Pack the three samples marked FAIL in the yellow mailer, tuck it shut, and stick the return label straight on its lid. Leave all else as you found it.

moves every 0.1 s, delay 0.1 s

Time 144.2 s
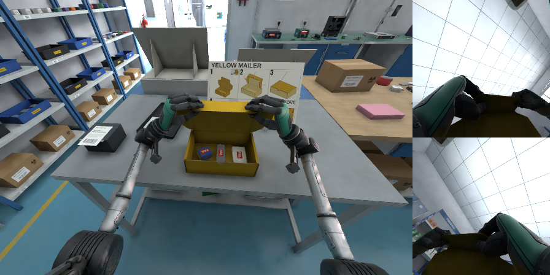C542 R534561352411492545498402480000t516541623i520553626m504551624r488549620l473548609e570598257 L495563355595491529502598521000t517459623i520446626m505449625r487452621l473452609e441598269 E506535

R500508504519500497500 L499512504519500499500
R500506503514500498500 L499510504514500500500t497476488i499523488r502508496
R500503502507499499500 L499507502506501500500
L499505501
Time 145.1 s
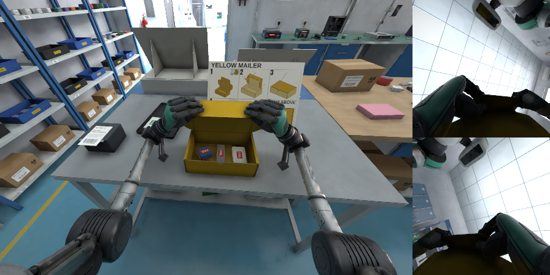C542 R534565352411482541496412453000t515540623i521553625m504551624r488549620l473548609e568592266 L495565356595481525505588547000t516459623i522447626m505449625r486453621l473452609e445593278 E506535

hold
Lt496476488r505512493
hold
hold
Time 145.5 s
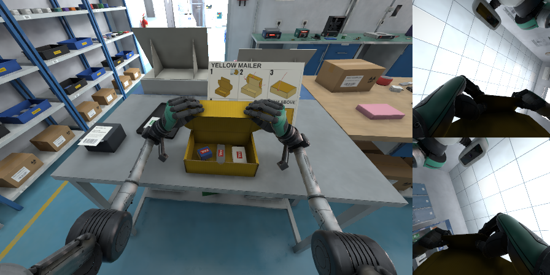C542 R534565352411482541496412453000t516540623i521553625m504551624r488549620l473548609e568592266 L495565356595481525505588548000t516460623i522447626m505449625r487453621l473452609e445593278 E506535

Rt498514494i499488495m500498499r500498499 Lt497487495i499511495m500504498r501507497
Rt501500500i500499500m500499500r500499500 Lt499500500i499500500m500501500r497501500
Rt500499500i500501500m500501500r500501500l500501500 Lt500501500i500499500m500499500r498500500l500499500
Rt500499500i500502500m500502500r500502500l500502500 Lt500502500i500499500m500499500r499499499l500498500
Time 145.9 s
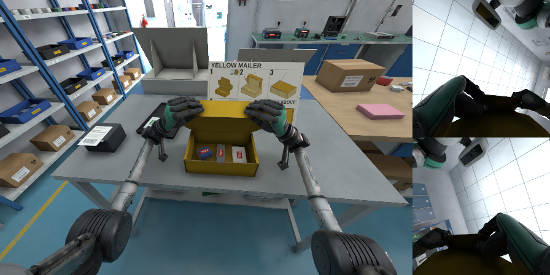C542 R534565352411482541496412453000t516538624i520553626m504551624r488549620l473548609e568592266 L495566356595481525505588547000t516461624i522445626m505448626r486451622l473452609e445593278 E506535

Rt499499500i500502500m500503500r500503500l500503500 Lt500502500i500499499m500499499r499498499l499498500
Rt499498500i500503500m500503500r500503500l500504500 Lt500503500i500499499m500498499r499498499l500498500
Rt499492500i500510499m500509500r500512501l498512501 Lt499509501i500492499m500489500r498488501l499485501
Rt500486500i500518499m500515501r500517501l498518501 Lt499514500i500487498m500487499r502480499l501474500
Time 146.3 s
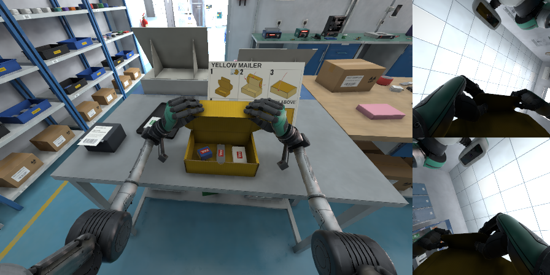C542 R534564352411482541496412453005t515536624i520557626m504555624r488552620l473552608e568592266 L495566356595482525505588547007t516464624i522440626m505443626r485447622l472449609e445593278 E506535

Rt500489500i501518498m500513501l499513501 Lt499512500i499487497m500482498r503481499l501482500
Ri501508500m500508501r499509501l500509500 Li498492497m500492499r503491499
Ri500499500l501506500 Lm499498500l500499500
Ri500496501 Li499501500
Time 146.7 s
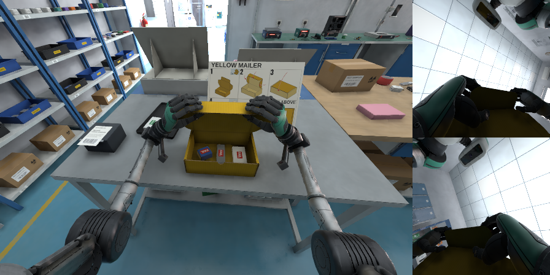C542 R534565352411482541496412453032t515524624i521574625m504569625r488569622l472569610e568592266 L495567356595482525505588546036t515476624i521423624m505427625r487428621l473428609e445593277 E506535

Rr500501500 Lt500500501i500503501
Ri500497501 Li500504501
Ri500497500 Li500505501
Ri500497500 Li501506501
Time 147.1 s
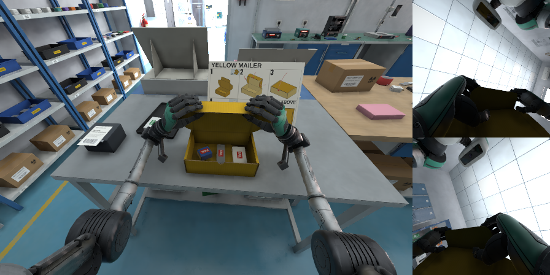C542 R534564352411482541496412453032t515524624i521572626m504570625r487571622l472572610e568592266 L495567356595482525505588546035t515477625i520424625m504429625r487429621l473427609e445593277 E506535

Li501506501
Li501506500
Li500506499
Li500506499
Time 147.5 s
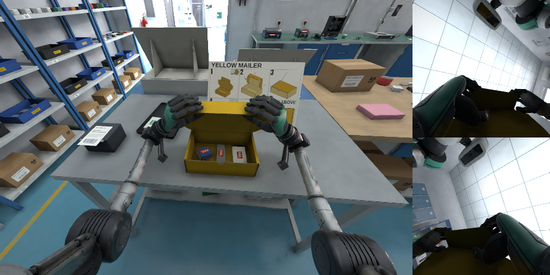C542 R534565352411482541496412453031t515524624i521570626m504570625r487571622l472572610e568592266 L495566356595482524505588546033t515477625i521428626m504429625r487429621l473427609e445593277 E506535

L501500500
Ri500501500
R505498500496500500500 L495499501497500501500
R514495500490500501500 L486496502491500502500i501505499
